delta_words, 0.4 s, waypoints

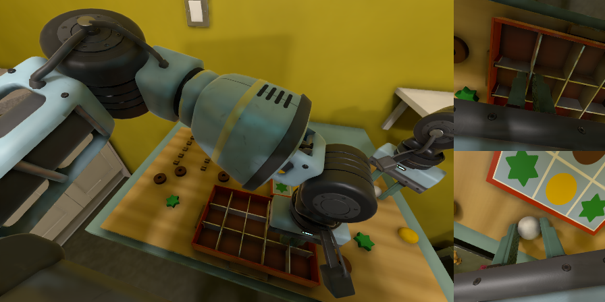R 408 381 247, 0 100 1, -49 -1 87, 31. L 130 369 115, 0 100 0, -96 0 27, 11. Base. Head 15 44. Camera 409, 0 69 72, 100 0 0

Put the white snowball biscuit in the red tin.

R left 10 up 30 cw 1 close 1 L left 10 up 25 away 5 tipaway 0 B500500500
